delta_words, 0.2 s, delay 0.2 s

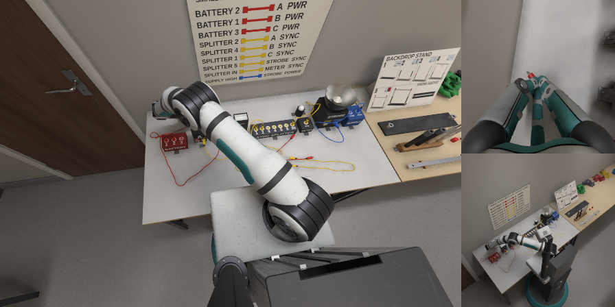R -184 845 658, 47 74 49, -51 67 -53, 4, tips 0 -9 149, 10 -2 152, 3 7 150, -9 10 150, -9 -2 151. Base. Camera 1659, 0 90 44, 100 0 0

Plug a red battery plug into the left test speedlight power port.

R up 2 close 4t500506496i490504495m493491494r511492494l508504495 B500500500
